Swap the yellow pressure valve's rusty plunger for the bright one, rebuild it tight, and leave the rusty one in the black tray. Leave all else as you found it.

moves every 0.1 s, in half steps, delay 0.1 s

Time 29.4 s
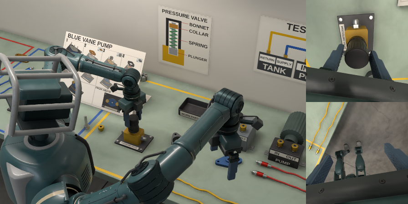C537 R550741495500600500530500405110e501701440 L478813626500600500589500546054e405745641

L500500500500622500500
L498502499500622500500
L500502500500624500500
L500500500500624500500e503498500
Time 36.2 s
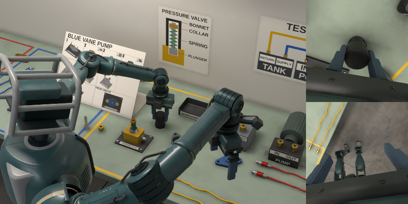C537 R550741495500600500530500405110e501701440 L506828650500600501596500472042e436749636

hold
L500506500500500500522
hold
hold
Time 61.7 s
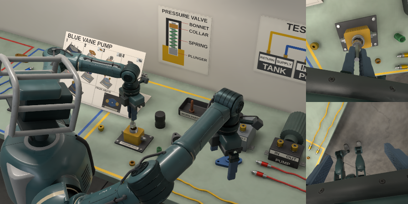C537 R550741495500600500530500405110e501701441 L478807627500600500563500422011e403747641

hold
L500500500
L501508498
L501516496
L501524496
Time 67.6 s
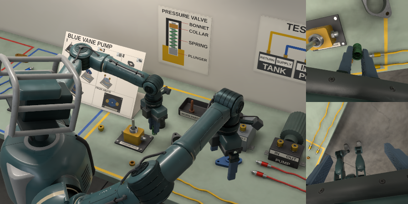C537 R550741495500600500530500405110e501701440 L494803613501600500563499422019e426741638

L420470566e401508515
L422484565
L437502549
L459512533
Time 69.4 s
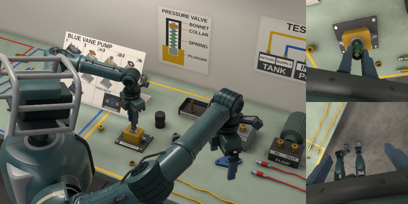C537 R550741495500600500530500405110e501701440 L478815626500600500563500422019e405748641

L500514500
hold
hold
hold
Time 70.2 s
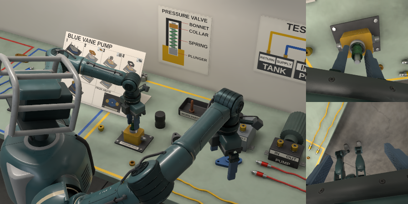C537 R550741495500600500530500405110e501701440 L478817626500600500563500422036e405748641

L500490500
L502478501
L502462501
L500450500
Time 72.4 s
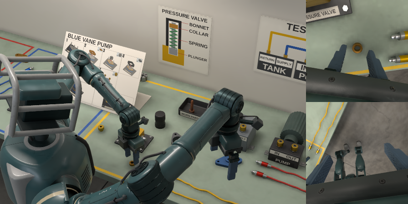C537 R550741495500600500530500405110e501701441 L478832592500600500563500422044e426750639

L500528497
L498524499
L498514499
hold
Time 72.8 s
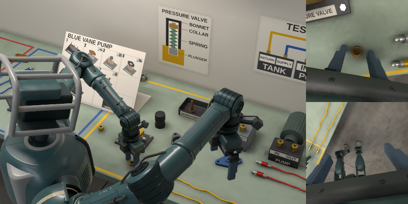C537 R550741495500600500530500405110e501701441 L478837592500600500563500422044e427752639

hold
L500500500500500500460
L500500500500500500460
L500500500500500500462
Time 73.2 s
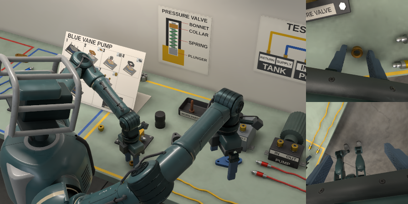C537 R550741495500600500530500405110e501701441 L478837591500600500563500422029e427752639

hold
hold
hold
L500496500e502494501
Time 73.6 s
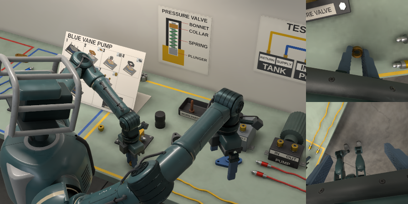C537 R550741495500600500530500405110e501701441 L478837591500600500563500422021e427752639

L500476500e494484500
L502452501e487476502
L500434503
L499422507
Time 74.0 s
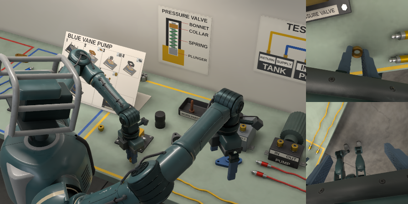C537 R550741495500600500530500405110e501701440 L478828592501600500563500422021e425747639

L500416518
L500416534
L500426552
L502442569
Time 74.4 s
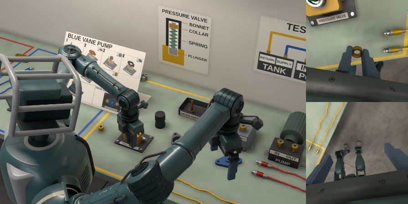C537 R550741495500600500530500405110e501701440 L478810600500600499563499422021e415744640

L501462582
L500478589
L500488589
L500494584
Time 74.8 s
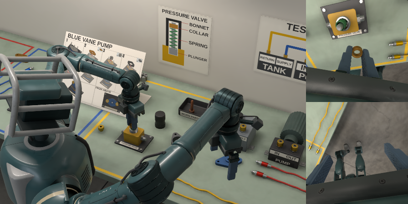C537 R550741495500600500530500405110e501701440 L478805617500600499563499422021e406746641

L500504562
L500512540
L500510518
L500504506
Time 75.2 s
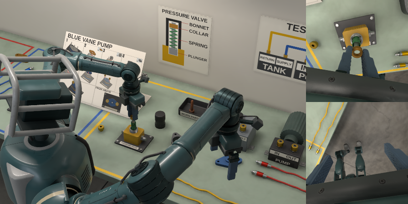C537 R550741495500600500530500405110e501701440 L478806626500600499563499422021e404747641

hold
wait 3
L501500498
hold
hold
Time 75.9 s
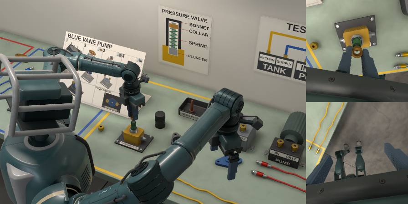C537 R550741495500600500530500405110e501701440 L479806626500600500563499422021e404747641

hold
L500510500e504492498
L500522497e506496500
L501526498
L498524499
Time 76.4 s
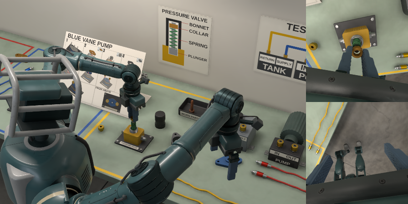C537 R550741495500600500530500405110e501701441 L479810626500600500563500422021e405746641

L500514500
hold
hold
hold
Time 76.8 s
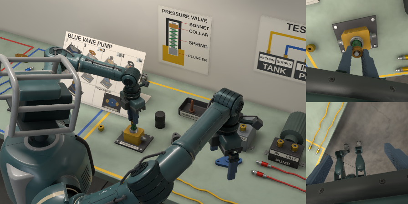C537 R550741495500600500530500405110e501701441 L479811626500600500563500422021e405747641

L499504502500500500519
hold
hold
hold
hold
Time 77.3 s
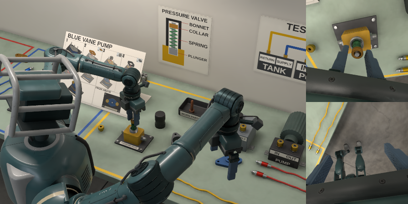C537 R550741495500600500530500405110e501701441 L479812626500600500563500422040e404747641

hold
L500490500
L500474500
L511468509500500500528
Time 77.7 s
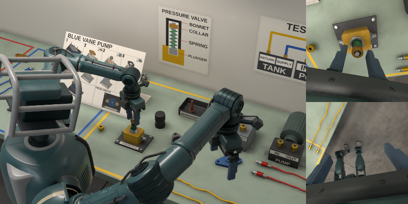C537 R550741495500600500530500405110e501701441 L479808626501600500563500422040e404747641

L529474525
L549492541
L561508554
L567520560
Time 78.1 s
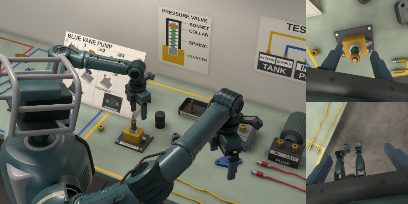C537 R550741495500600500530500405110e501701441 L489807635500600499563499422068e412744641

L568526562
L565530560e572498490
L559532555e571500487
L548532543
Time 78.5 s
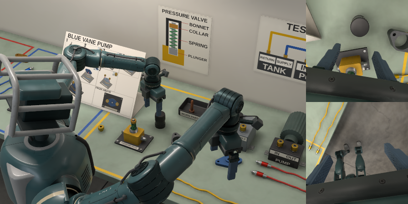C537 R550741495500600500530500405110e501701440 L503814647500600499563499422068e427744638

L532530530
L517522517
L506510505
hold
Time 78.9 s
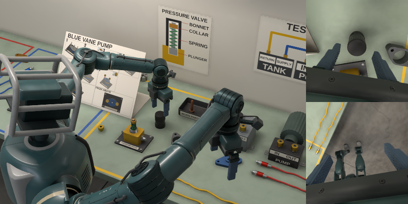C537 R550741495500600500530500405110e501701440 L506817650501600500563499422068e433746637

L500500500502500501500
hold
hold
L499524502
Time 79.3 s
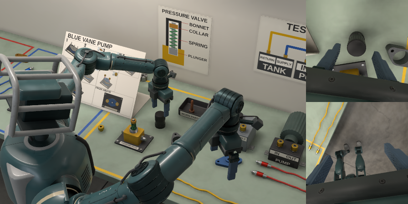C537 R550741495500600500530500405110e501701441 L506817650500600500563500422068e433746637

L499546502
L499554502
L500546500500500500460
L498528499500500500460
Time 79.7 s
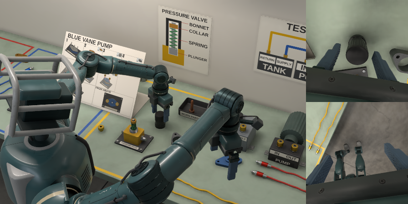C537 R550741495500600500530500405110e501701441 L506828650500600500563500422061e435750636

L500510500500500500460
L500500500500500500460
L500500500500500500460
L500500500500500500490
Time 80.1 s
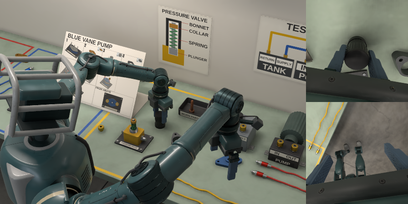C537 R550741495500600500530500405110e501701441 L506829650500600500563500422044e435751636

L500496500500500500490
L500476500500500500490
L500450500501494498500
L500428497501466498500e485464503
L495416493500434500500
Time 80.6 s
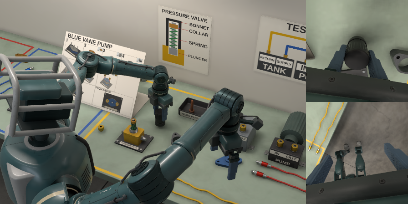C537 R550741495500600500530500405110e501701441 L506820650501600501570500429043e433747637

L486412486500416500500
L475414477500410500500
L460426464500408500500
L446442452500408500500e441484511
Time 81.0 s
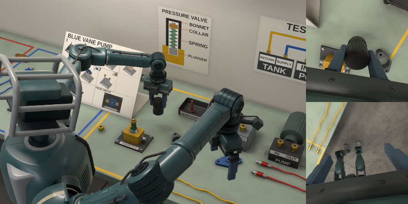C537 R550741495500600500530500405110e501701441 L502804646500600501597500477043e425741639

L438462443500406500500e434492510
L432476438498406499500e434498507
L432488438498410499500
L435494440499416502500
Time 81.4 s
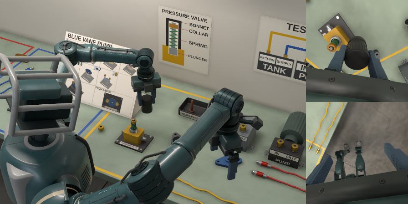C537 R550741495500600500530500405110e501701440 L487796633501600501587499550043e410740640

L449504455499442502500
L466510469499470502500
L484510484499488502500
hold
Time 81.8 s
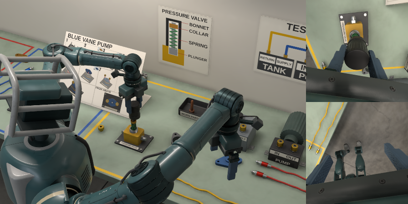C537 R550741495500600500530500405110e501701441 L479797626500600500569500572043e404743640

hold
hold
L498514499500492500500
L498532499500482500500
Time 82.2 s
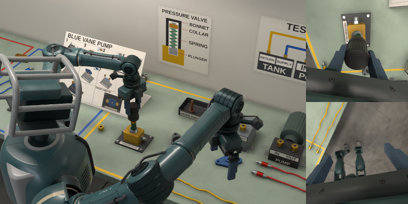C537 R550741495500600500530500405110e501701441 L479798626500600500568500573043e404743640

L498544499500476500500
L498546499501474498500
L498540499501476498500
L500532500500484500500
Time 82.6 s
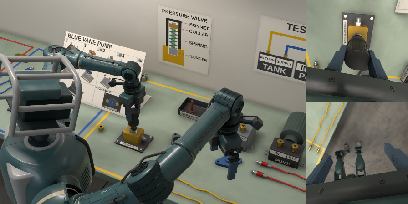C537 R550741495500600500530500405110e501701441 L478807626500600501555500584043e404745641

L500522500500508500500
L500516500500536500500
L500514500500556500500
L500514500498570499500e504494498
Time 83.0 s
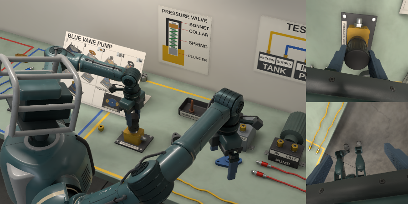C537 R550741495500600500530500405110e501701441 L479811626500600501564499576044e405746641

L500514500497592500500e503496500
L500502500499610502500e503498500
L500500500500620500500
L500500500500622500500
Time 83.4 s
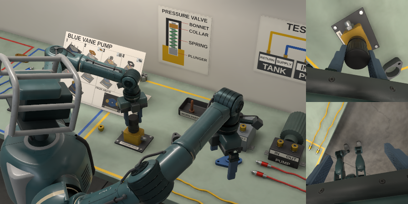C537 R550741495500600500530500405110e501701440 L479813626500600500599500517043e405746641

L498500499500622500500
L498500499500622500500
L500500497500622500500e500498500
L500500497500622500500
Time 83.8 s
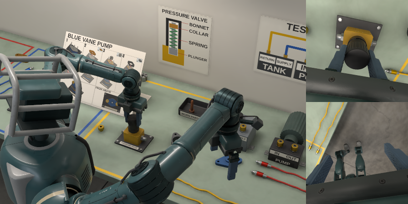C537 R550741495500600500530500405110e501700440 L478813626500600500575500434043e405746641

L501500496500622500500
L503500497500622500500
L503500497499624502500e503496500
L501500498499624502500
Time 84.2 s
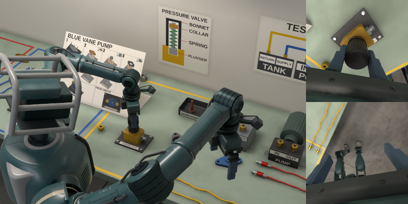C537 R550741495500600500530500405110e501701440 L478813626500600500484500401043e405746641

L501500498499622502500
L501500498500622500500
L500500497499622502500e503496500
L500500497499622502500
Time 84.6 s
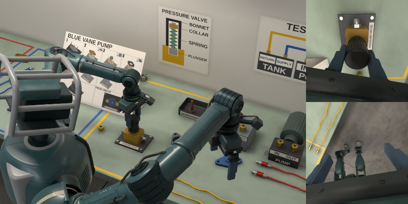C537 R550741495500600500530500405110e501701440 L478813626500600500413500450042e405746641

L501500496499622502500
L500500497499622502500
L500500497499622502500e504492498
L500500497499622502500
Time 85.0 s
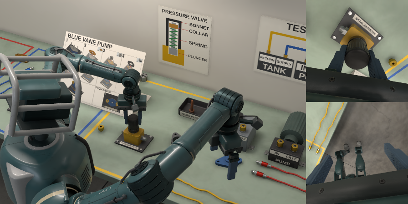C537 R550741495500600500530500405110e501701440 L479813626500600500403500526042e405746641

L500500497499622502500
L500500497499622502500
L500500497499624502500
L500500497499616502500
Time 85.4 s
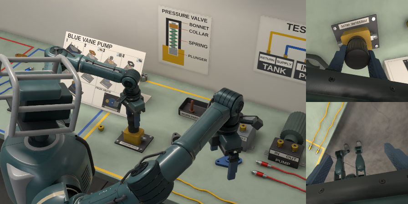C537 R550741495500600500530500405110e501701441 L479814626501600500470500595042e405747641

L500500497499572502500
L500500497499526502500
hold
hold
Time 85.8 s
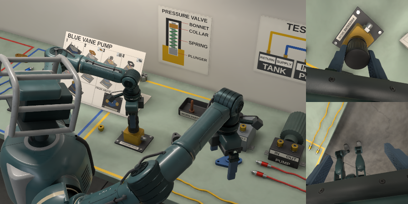C537 R550741495500600500530500405110e501701441 L479814626501600500502500600042e405747641

L500500497502500501511
hold
L498500499
hold
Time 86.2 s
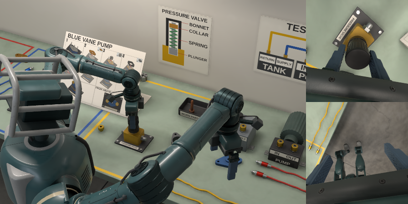C537 R550741495500600500530500405110e501701441 L479814626500600501503499600053e405747641

L500500500499492502500e503490500
L500500500500450500500
L500500500500404500500
L499502502500382500500
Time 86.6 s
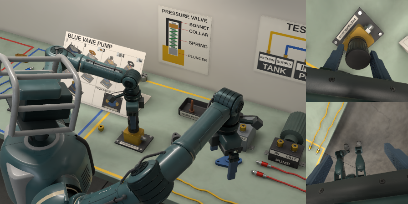C537 R550741495500600500530500405110e501701440 L478814626500600500468500595053e405746641

L500500500500378500500
L500500500500378500500e501494498
L500498500500378500500
L500498500502376501500
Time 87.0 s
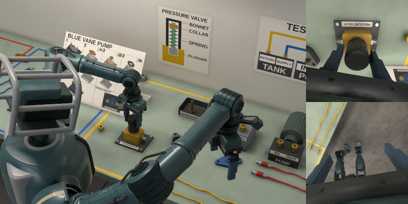C537 R550741495500600500530500405110e501701441 L478814626500600500410500544053e405746641

L498500499502376501500
L500500500500378500500
L500500500500378500500
L502500501500378500500e500496500
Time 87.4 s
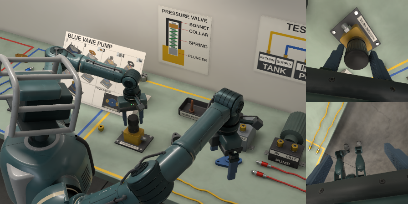C537 R550741495500600500530500405110e501701441 L478813626500600499415500447053e405747641

L502500501502378501500
L500500500500378500500
L500500500500378500500
L500500500500378500500e501494498
